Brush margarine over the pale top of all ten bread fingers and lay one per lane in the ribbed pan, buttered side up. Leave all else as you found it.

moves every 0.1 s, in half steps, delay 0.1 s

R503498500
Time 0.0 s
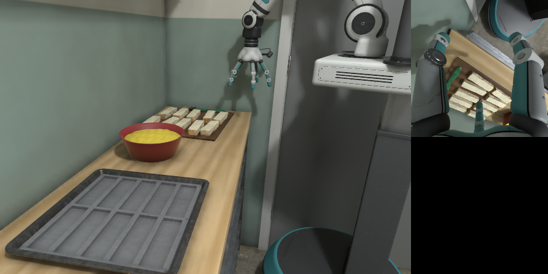C520 R547556574500600500448500415158t500410647i585472647m553573647r447573647l415472647e601416535

Ri502499499l498499499
Ri510497495l490497495
Ri519494490l481494490
Ri518494489l482494489
Ri517495487l483495487
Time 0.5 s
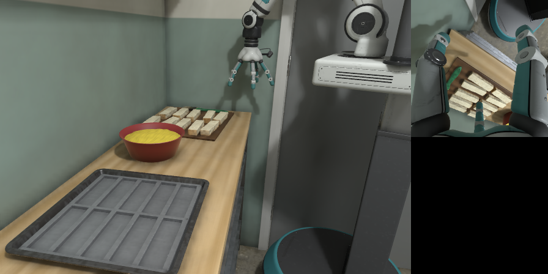C520 R547556574500600500448500415158t500410647i604466637m553573647r447573647l396466637e601416535

Ri509497492l491497492
Ri509497492l491497492
hold
Ri504499496l496499496
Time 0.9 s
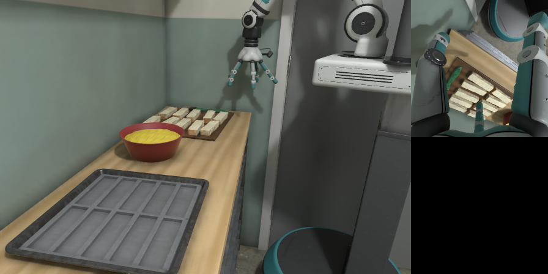C520 R547556574500600500448500415158t500410647i612464630m553573647r447573647l388464630e601416535

B500503500
B499511500
B499522500
B498532500
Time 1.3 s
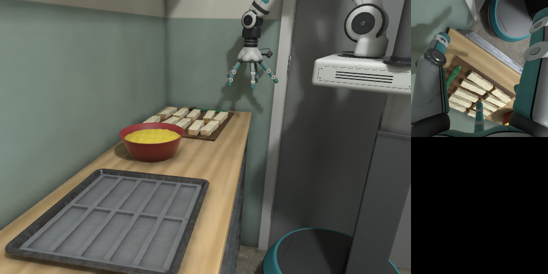C520 R546556570500600500448500415158t500410647i613464629m553573647r447573647l387464629e599416531

B498542500
B497549500
B497555500
B497558500
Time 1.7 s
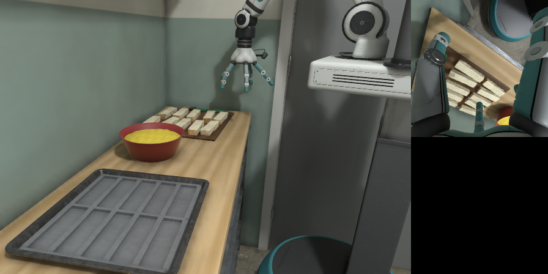C520 R536556551500600500448500415158t500410647i613463629m553573647r447573647l387463629e589416513

B497560500
B497559500
B497557500
B497552501
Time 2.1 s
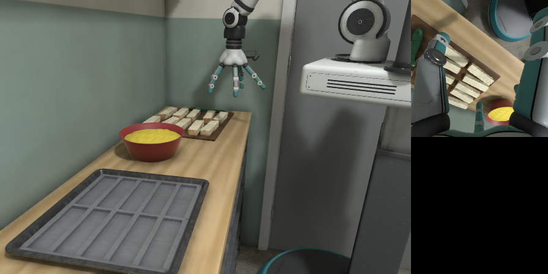C520 R523556529500600500448500415158t500410647i613463629m553573647r447573647l387463629e577416490

B497545501
B498537500
B498527500
B499517500
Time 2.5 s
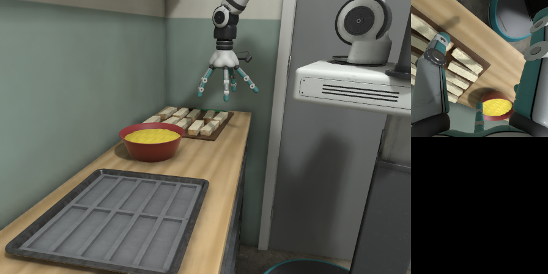C520 R515556514500600500448500414158t500410647i613463629m553573647r447573647l387463629e569416476

hold
hold
hold
hold
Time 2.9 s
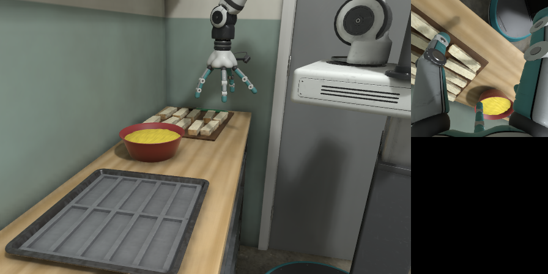C520 R515556513500600500448500415158t500410647i613463629m553573647r447573647l387463629e569416474

hold
hold
hold
hold
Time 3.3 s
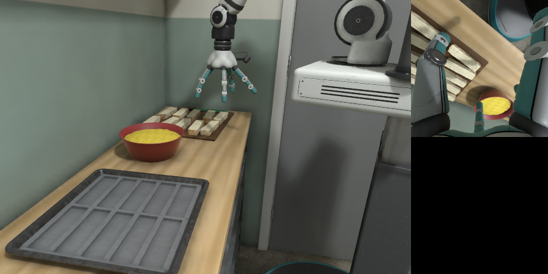C520 R515556512500600500448500414158t500410647i613463629m553573647r447573647l387463629e569416474

R503498503500502500500
R501500511500512500500t500504500m498497500r502497500
R501500524500522500500t500507500m496494500r504494500
R500502534500530500500t500510500m494492500r506492500
R499502538500534500500t500510500m494492500r506492500
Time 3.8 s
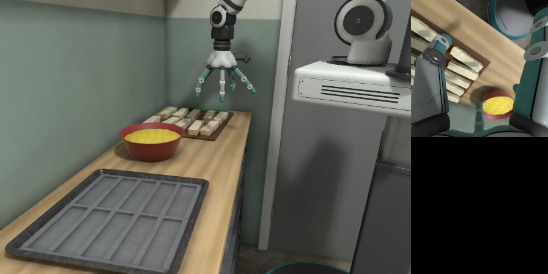C520 R514557516500600500439500421152t500416647i613463629m549568647r451568647l387463629e567417476

R499502538500536500500t500508500m494492500r506492500
R499502538502536501500t500506500m494492500r506492500
R499500538502536501500t500505500m494491500r506491500
R498500540500536500500t500506500m494491500r506491500
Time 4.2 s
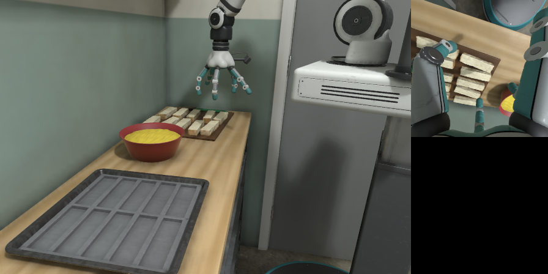C520 R513557526500600500418500443125t500427647i613463629m541556647r459556647l387464629e566420481

R498502540500536500500t500507500m494491500r506491500
R499502538500538500500t500508500m493491500r507491500
R499502538502538501500t500508500m493491500r507491500
R498502540502536501500t500508500m493491500r507491500
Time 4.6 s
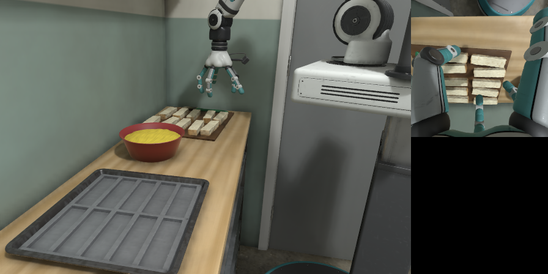C520 R513558533500600500406500466104t500436647i613463629m534547647r466547647l387464629e564422485

R499502538500536500500t500508500m493491500r507491500
R496502539500536500500t500508500m493491500r507491500
R498502540500536500500t500509500m493491500r507491500
R499502538502536501500t500509500m493490500r507490500
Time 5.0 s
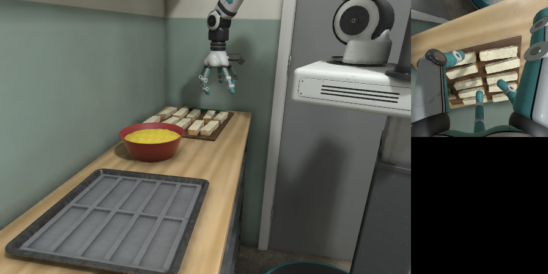C520 R512559542500600500400500492079t500446647i613463629m526536647r474536647l387464629e563426490

R499502536502536501500t500510500m493490500r507490500
R498502537500536500500t500511499m497495499r503495499
R499504538500536500500t500511499m497495499r503495499
R498506537500536500500t500511500
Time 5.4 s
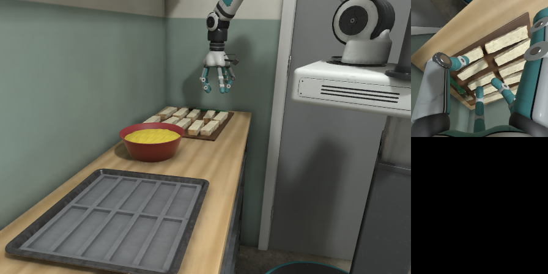C520 R511560550500600500402500520054t500459647i613463629m519526647r481526647l387463629e562429495

R499506536500536500500t500505500m499500500r501500500
R499504536502536501500t500506498i498501502m496494498r504494498l502500502
R499506533502536501500t500501500i500500501m500499500r500499500l500500501
R499506533500536500500t500502500r499500500
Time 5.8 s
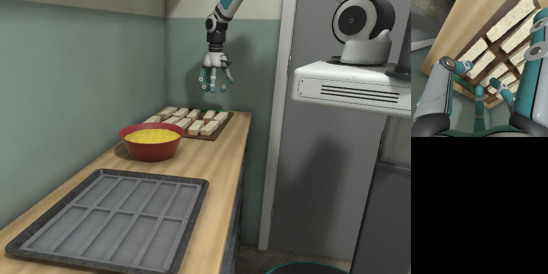C520 R510561558500600500411500546042t500468645i612464629m516522646r484522646l387463629e560433499

R499508533500536500500t500508498i497501502m496495498r504495498l502501502
R499510533500536500500t500500501i499500500m500501501r500501501l500500499
R499510533500536500500t500499501m500501501r500501501
R499510533502536501500t500498501i502499498m502504501r498503501l497499497
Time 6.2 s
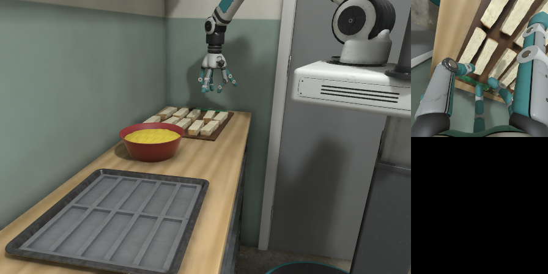C520 R509564566500600499430501571040t500470646i608465633m516522646r484522646l390465632e559438504

R498510530502536501500i505498496l498499498
R498510530500536500500m501501500
R500510531500536500500l496499496
R499512533503536500500
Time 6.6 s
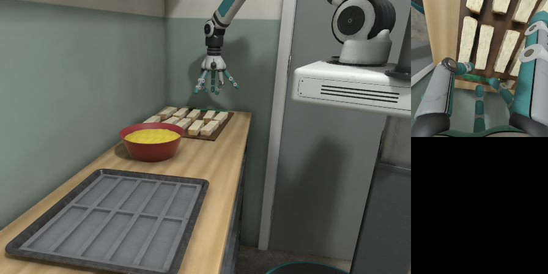C520 R508566573500600499449501586042t500470646i612464630m517524646r483523646l390464632e558443508

R497510531503536500500
R498510530500538500500
R498510530500538500500
R498510530502536501500
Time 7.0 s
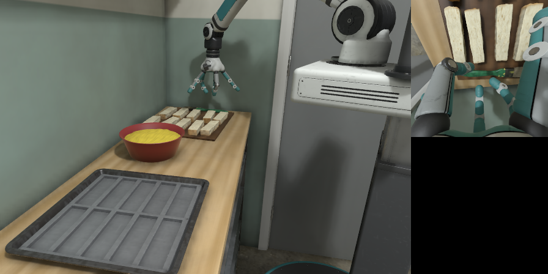C520 R508569580500600500475500597043t500470646i613463629m517524646r483523646l390464632e557449512

R498510530502536501500
R499510533500536500500
R497512531500536500500
R498514530502536501500
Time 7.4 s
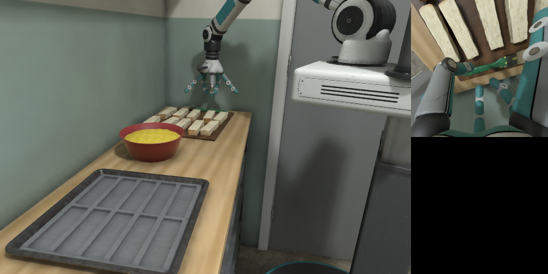C520 R507572587501600500503500600043t500470646i613463629m517524646r483523646l390464632e556456516

R499528526502532501500
R500544521500526500500
R500554513500516500500
R501552506
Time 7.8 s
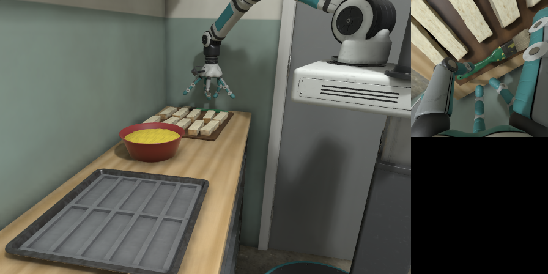C520 R506580592500600499525500597043t500470646i613463629m517524646r483523646l390464632e555465520

R500530500502502501500
R501508498
hold
hold
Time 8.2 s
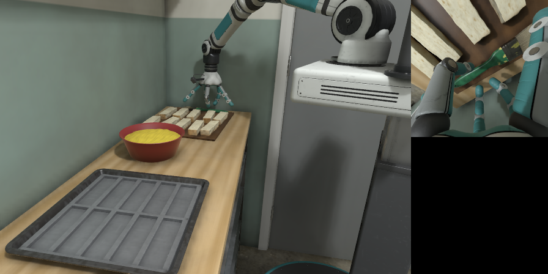C520 R506585593500600500527500596043t500470646i613463629m517524646r483523646l390464632e554467521

hold
hold
R503496497
hold
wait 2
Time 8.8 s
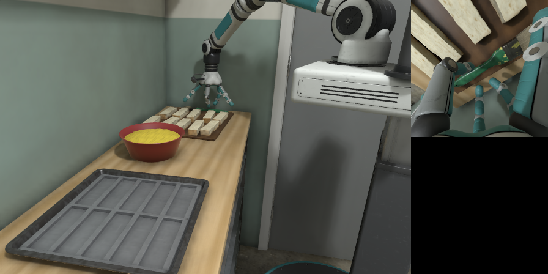C520 R507585593500600500526500596043t500470646i613463629m517524646r483523646l390464632e554467521

R501500498
R504504498
R506508499
R507508501
R504508501
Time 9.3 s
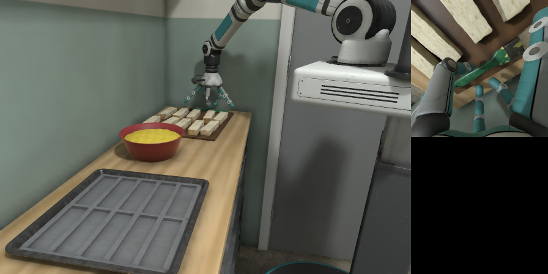C520 R507587593500600500526500596043t500470646i613463629m517524646r483523646l390464632e554468522

R503508500
R501510498
R501510498
R501510498
